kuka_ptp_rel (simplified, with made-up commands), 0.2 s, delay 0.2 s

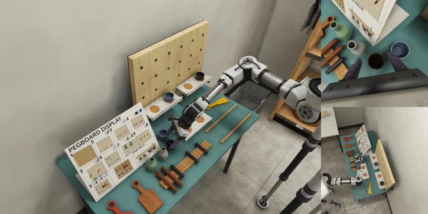R joints 36 90 -112 103 65 -41 -143, 792 196 812, 38 36 -85, 69 -73 0, 76. Torso joints 666. Base. Camera 481 894 1801, 34 -63 -70, -88 -48 1

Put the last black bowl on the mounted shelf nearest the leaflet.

PTP_REL {A1 -0.29, A2 -0.32, A3 -0.69, A4 -0.42, A5 -0.61, A6 0.58, A7 0.36}
SET_torso({t1 -1.9})
